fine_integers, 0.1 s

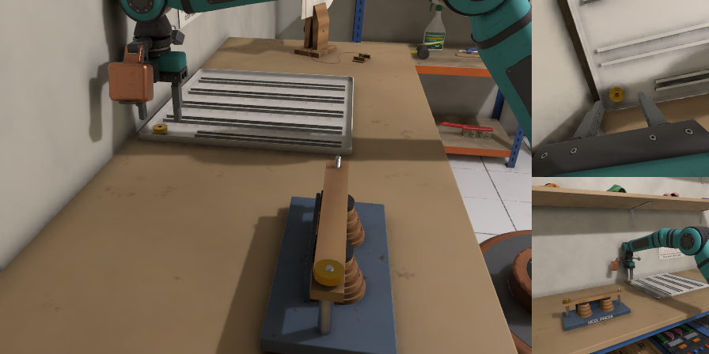R 962 96 848, 0 0 -100, -100 -4 0, 60. Camera 589 957 1213, 16 -86 -48, -98 -18 1
96155,9634,84813,-22668,21730,88,6033

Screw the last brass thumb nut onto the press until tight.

95716,9378,84261,-22593,21847,-39,6033
